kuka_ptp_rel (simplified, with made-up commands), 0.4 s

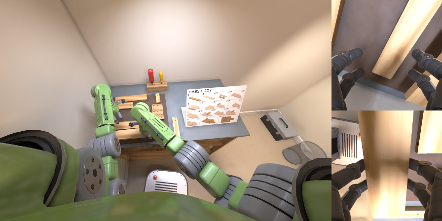R joints -50 -4 80 15 36 -111 74, 381 161 97, 0 0 -100, 98 20 0, 56, tips 19 -36 146, 18 37 146, -18 35 146, -18 -35 146. L joints 26 -17 86 29 41 -121 52, 468 387 118, 0 0 -100, -80 -60 0, 75, tips 19 46 146, 18 -45 146, -18 -45 146, -18 45 146. Torso joints 818. Base. Camera 102 13 802, 55 5 -83, 10 -100 0

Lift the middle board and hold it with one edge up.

R: PTP_REL {A1 -0.11, A2 -0.04, A3 0.07, A4 -0.01, A5 -0.04, A6 -0.02, A7 0.12}
R: GRIP(41.2)
L: PTP_REL {A1 0.11, A2 -0.15, A3 0.10, A4 0.09, A5 0.05, A6 -0.02, A7 -0.09}
L: GRIP(75.1)
SET_base({forward 1.7, left -75.3, turn_left 1.18})
